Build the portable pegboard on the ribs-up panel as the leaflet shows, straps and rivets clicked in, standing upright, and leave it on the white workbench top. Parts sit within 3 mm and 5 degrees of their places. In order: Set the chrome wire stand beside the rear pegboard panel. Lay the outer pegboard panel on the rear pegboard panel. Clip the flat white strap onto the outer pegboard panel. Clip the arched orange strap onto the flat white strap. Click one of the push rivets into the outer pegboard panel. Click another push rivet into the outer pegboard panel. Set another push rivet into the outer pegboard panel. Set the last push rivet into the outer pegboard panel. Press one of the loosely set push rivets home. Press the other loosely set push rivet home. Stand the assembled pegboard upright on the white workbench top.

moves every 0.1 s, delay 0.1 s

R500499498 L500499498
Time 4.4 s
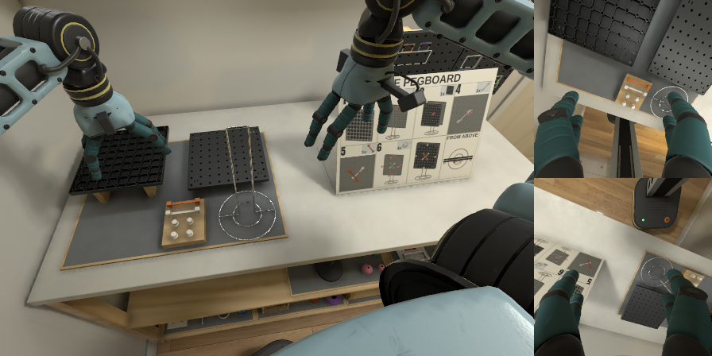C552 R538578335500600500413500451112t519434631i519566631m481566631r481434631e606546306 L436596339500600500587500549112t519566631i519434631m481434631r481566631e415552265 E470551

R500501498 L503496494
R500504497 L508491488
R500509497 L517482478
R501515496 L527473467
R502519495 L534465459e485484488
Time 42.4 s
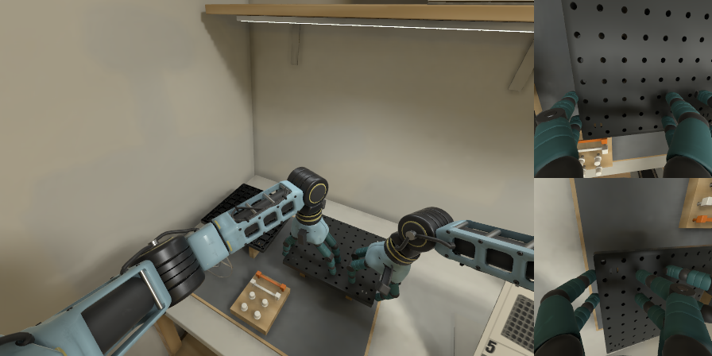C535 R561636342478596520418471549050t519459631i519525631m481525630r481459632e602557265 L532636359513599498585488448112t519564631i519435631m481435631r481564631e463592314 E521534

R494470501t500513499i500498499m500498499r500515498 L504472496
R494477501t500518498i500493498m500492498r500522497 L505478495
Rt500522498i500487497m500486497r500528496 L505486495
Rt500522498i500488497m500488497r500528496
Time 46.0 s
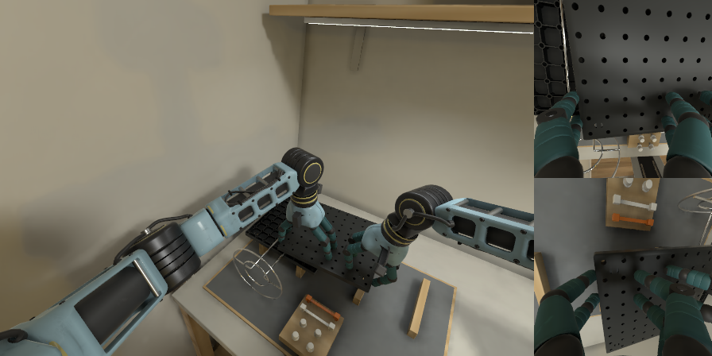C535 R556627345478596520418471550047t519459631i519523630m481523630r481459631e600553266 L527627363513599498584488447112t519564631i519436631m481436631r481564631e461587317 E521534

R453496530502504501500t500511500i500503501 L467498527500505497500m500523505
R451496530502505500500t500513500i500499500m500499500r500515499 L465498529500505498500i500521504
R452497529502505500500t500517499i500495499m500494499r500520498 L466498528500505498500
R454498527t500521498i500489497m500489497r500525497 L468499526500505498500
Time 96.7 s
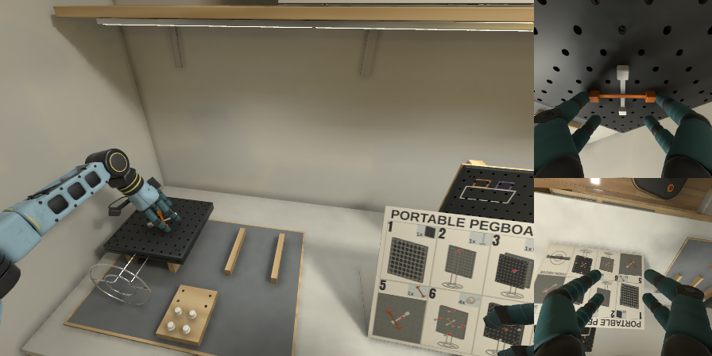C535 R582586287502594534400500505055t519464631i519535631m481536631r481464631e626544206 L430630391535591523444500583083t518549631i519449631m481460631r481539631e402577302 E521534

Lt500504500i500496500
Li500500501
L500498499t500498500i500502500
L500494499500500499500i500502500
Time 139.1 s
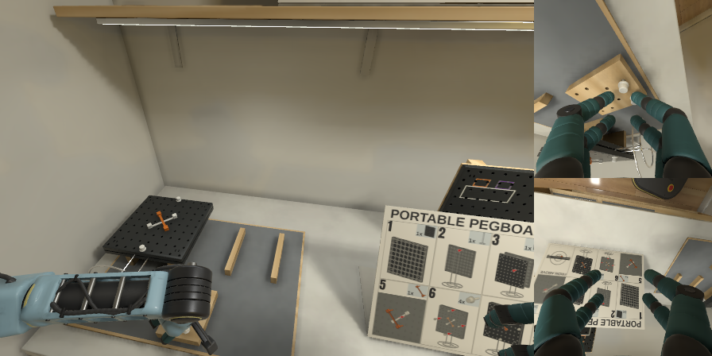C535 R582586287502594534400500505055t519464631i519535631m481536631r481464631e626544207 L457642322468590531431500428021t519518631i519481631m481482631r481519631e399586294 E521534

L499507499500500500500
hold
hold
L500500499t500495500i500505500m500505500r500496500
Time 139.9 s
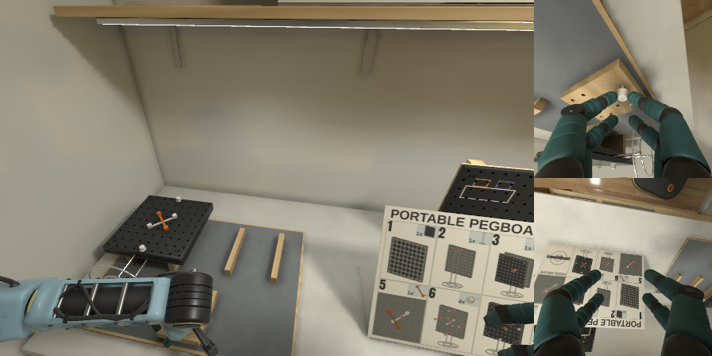C535 R582586287502594534400500505055t519464631i519535631m481536631r481464631e626544207 L456645322468590531431500428012t519513631i519485631m481486631r481515631e399587294 E521534

Lt500498499i500504498m500502499r500498499
Lt500493497i500511495m500508496r500492496
Lt500489494i500518491m500515492r500486493
Lt500487494i500519491m500516492r500485493
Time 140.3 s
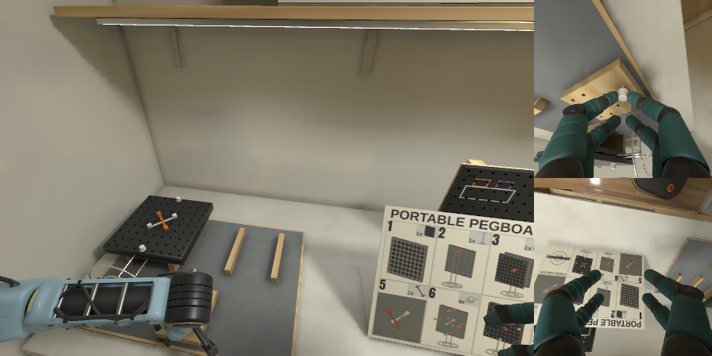C535 R582586287502594534400500505055t519464631i519535631m481536631r481464631e626544207 L456645322468590531431500428008t519512631i519487631m481491630r481511630e399587294 E521534

Li500519491m500512494
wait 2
L499495499
L499490499
L500482499
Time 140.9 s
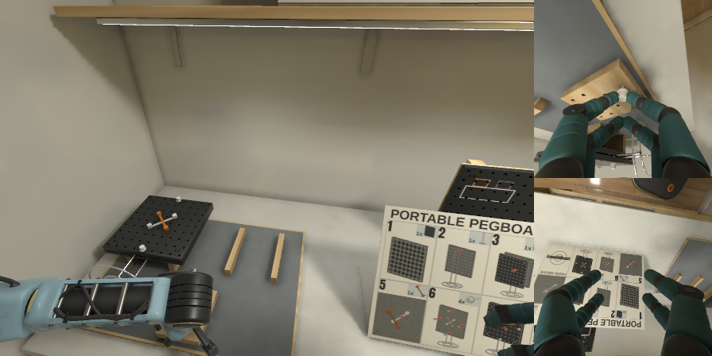C535 R582586287502594534400500505055t519464631i519535631m481536631r481464631e626544207 L456645322468590531431500428007t519511630i519488631m481495628r481507628e399587294 E521534

L500475500
L500465503
L499457508
L497452519500501500500
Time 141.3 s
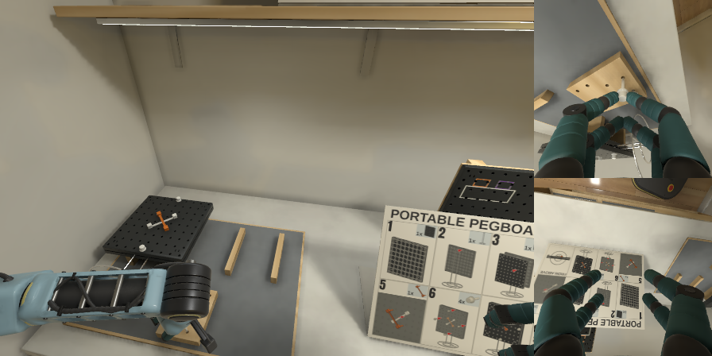C535 R582586287502594534400500505055t519464631i519535631m481536631r481464631e626544207 L456638323468590531431501428007t519511630i519488631m481495628r481507628e398585294 E521534

L496450532
L494452544500502501500
L494456552500502501500
L493467559500503500500
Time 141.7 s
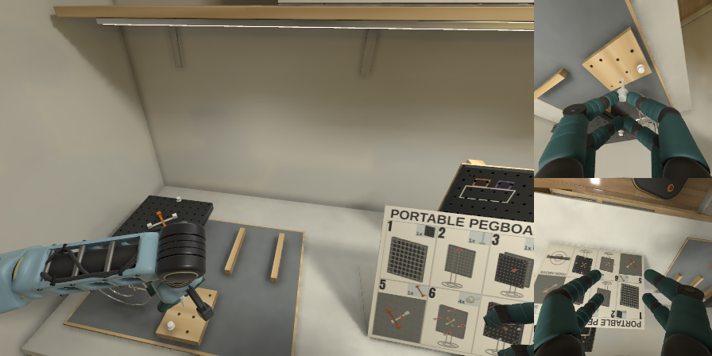C535 R582586287502594534400500505055t519464631i519535631m481536631r481464631e626544207 L456624331469590531430500428007t519511630i519488631m481495628r481507628e398580297 E521534

L493478564501503500500
L491489568501503500500
L491495571501504500500
L491499572
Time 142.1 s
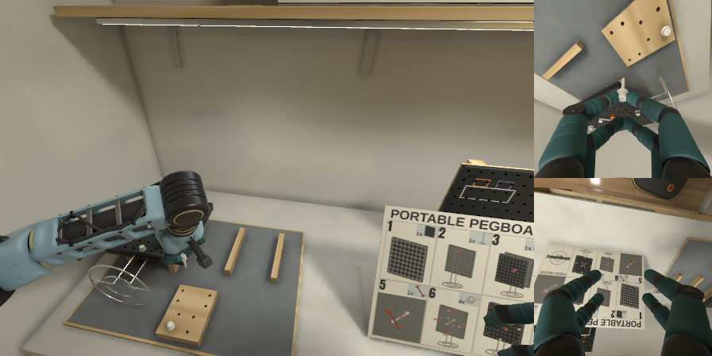C535 R582586287502594534400500505055t519464631i519535631m481536631r481464631e626544207 L454615349469590531428500430007t519511630i519488631m481495628r481507628e402579301 E521534

L491501572502504500500
L492502570502504500500e526502520
L492503565e526499520
L493505551502503501500
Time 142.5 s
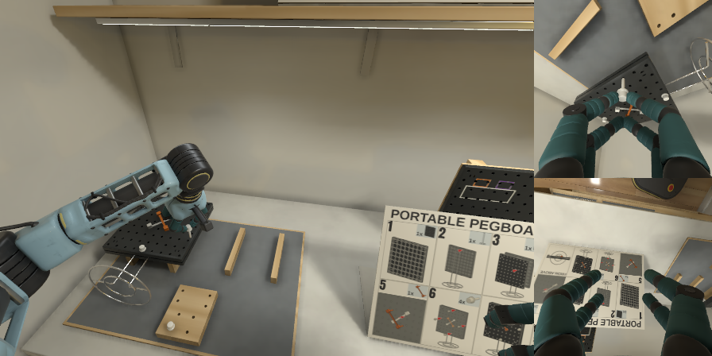C535 R582586287502594534400500505055t519464631i519535631m481536631r481464631e626544206 L451615371471590532426500433007t519511630i519488631m481495628r481507628e409581307 E521534

L495508535
L497509519
L499510508
L499509502
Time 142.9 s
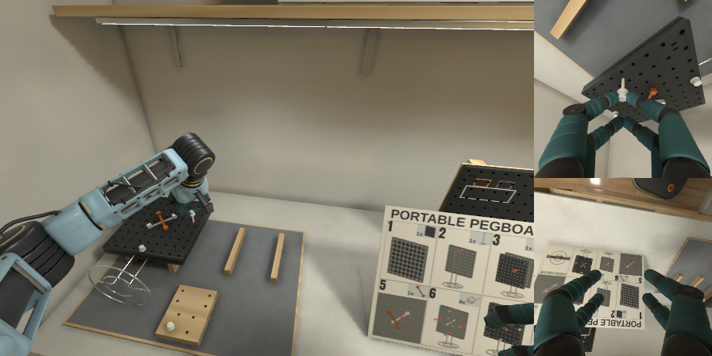C535 R582586287502594534400500505055t519464631i519535631m481536631r481464631e626544206 L450617385471590533425500434007t519511630i519488631m481495628r481507628e415581311 E521534

L500508500
L500507499
L500507499
L500505499
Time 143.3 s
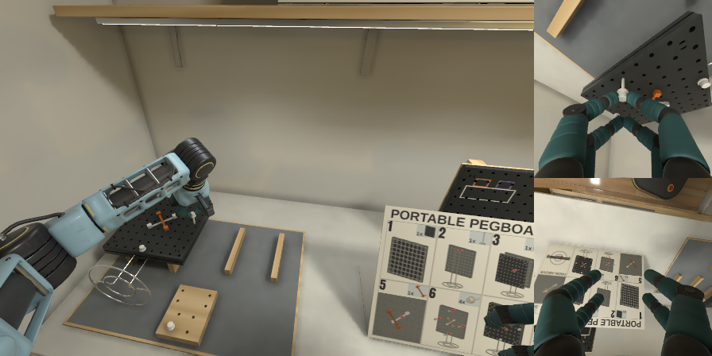C535 R582586287502594534400500505055t519464631i519535631m481536631r481464631e626544206 L450620386471589534424500435007t519511630i519488631m481495628r481507628e415582311 E521534

L500504499
hold
hold
hold
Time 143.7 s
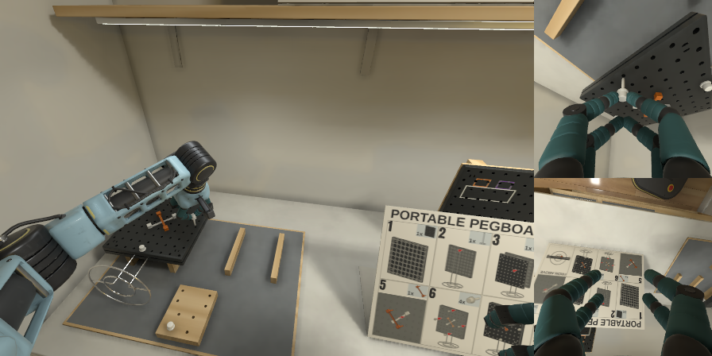C535 R582586287502594534400500505055t519464631i519535631m481536631r481464631e626544206 L450622386471589534424500435007t519511630i519488631m481495628r481507628e415582310 E521534

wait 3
L500501498
hold
L500502498
hold
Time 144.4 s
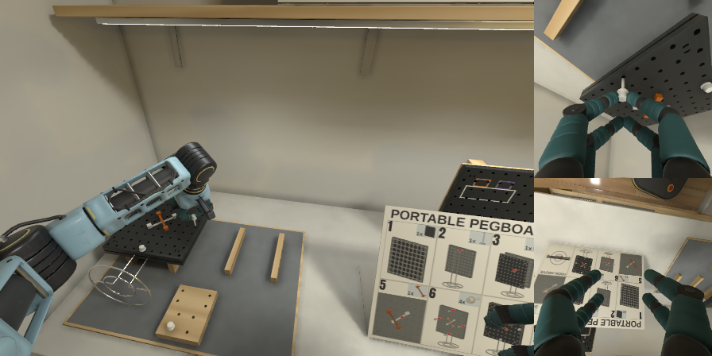C535 R582586287502594534400500505055t519464631i519535631m481536631r481464631e626544206 L450622386471589534424500435007t519511630i519488631m481495628r481507628e415582310 E521534

L500502499
L500503499
L500504499
L499504499
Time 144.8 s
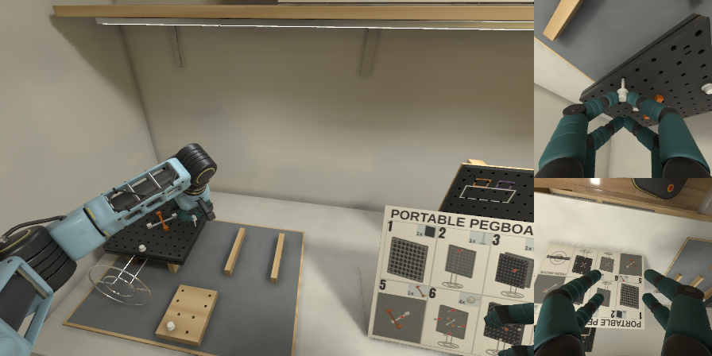C535 R582586287502594534400500505055t519464631i519535631m481536631r481464631e626544206 L450623386471589534424500435007t519511630i519488631m481495628r481507628e415583310 E521534

L499503499
hold
hold
L500500498
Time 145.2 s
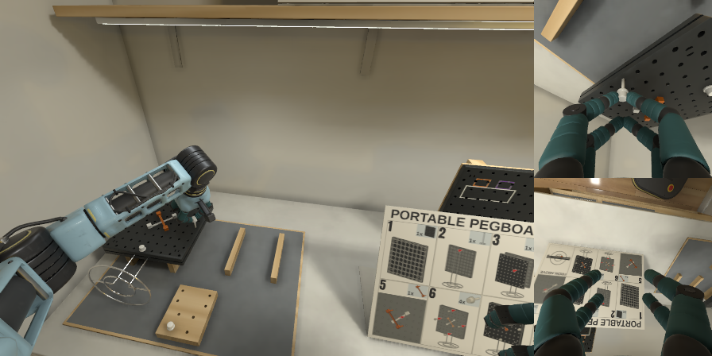C535 R582586287502594534400500505055t519464631i519535631m481536631r481464631e626544206 L450624386471589534424500435007t519511630i519488631m481495628r481507628e415583310 E521534

hold
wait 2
L500501499
L500502499
L500505499
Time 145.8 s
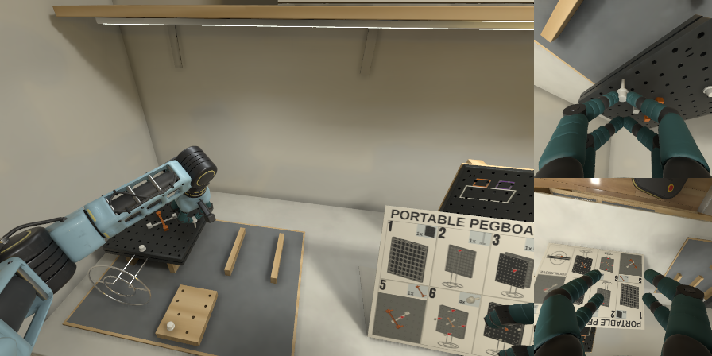C535 R582586287502594534400500505055t519464631i519535631m481536631r481464631e626544206 L450624386471589534424500435007t519511630i519488631m481495628r481507628e415583310 E521534

L500506499
L500508499
L500508499
L499509499
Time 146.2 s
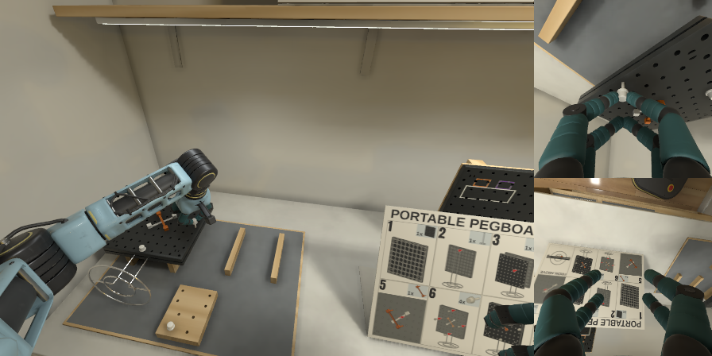C535 R582586287502594534400500505055t519464631i519535631m481536631r481464631e626544206 L450626386471589534424500435007t519511630i519488631m481495628r481507628e415584310 E521534

L499508499
L499507499
L500505499
L500503499
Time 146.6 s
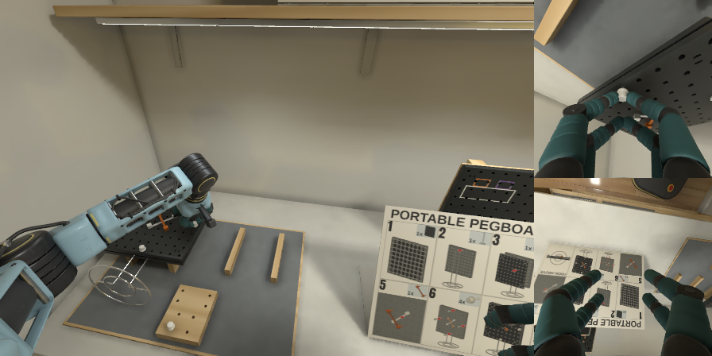C535 R582586287502594534400500505055t519464631i519535631m481536631r481464631e626544206 L450629386471589534424500435007t519511630i519488631m481495628r481507628e415584309 E521534

hold
hold
hold
Lt500494498i500510496m500506498r500494498
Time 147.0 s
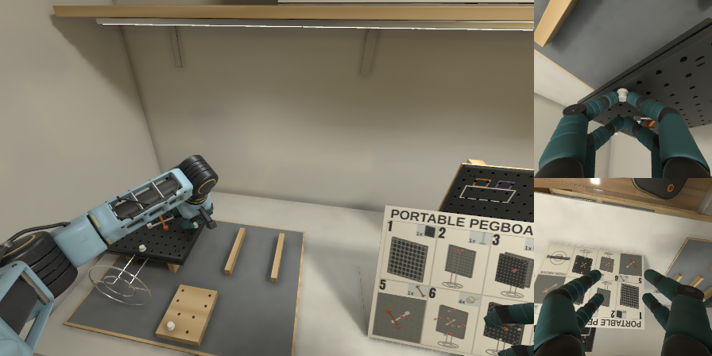C535 R582586287502594534400500505055t519464631i519535631m481536631r481464631e626544206 L450630386471589534424500435007t519511630i519488631m481495628r481507628e415585309 E521534

Lt501500500i500499500m500499500r500499500
Lt500502500i500498500m500498500r500502500
Lt500504500i500496500m500496500r500504500
Lt500507500i500494500m500492501r500507501
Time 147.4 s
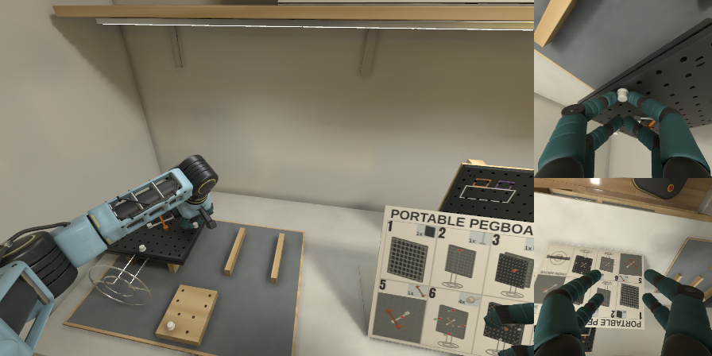C535 R582586287502594534400500505055t519464631i519535631m481536631r481464631e626544207 L450630386471589534424500435011t519513631i519486631m481493628r481508628e415585309 E521534

Lt500507500i500494500m500490502r500509502
Lt500504500i500496500m500491502r500508502
Lm500494501
L500497499m500496501r500504501
